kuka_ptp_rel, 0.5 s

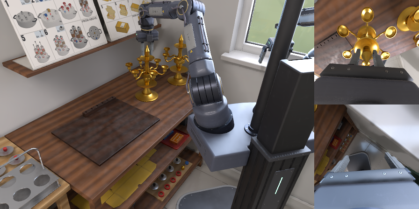R joints -9 -17 -5 130 -30 56 26, 307 -272 304, 26 -5 -97, -17 -99 0, 110. L joints -20 51 -55 59 21 79 163, 592 309 276, 0 0 -100, 10 -99 0, 37. Torso joints 539. Base. Camera -704 604 799, 81 -23 -54, -25 -97 3

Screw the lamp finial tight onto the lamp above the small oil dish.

L: PTP_REL {A1 -0.24, A2 0.30, A3 -0.83, A4 0.02, A5 0.74, A6 0.15, A7 4.85}
L: GRIP(32.4)
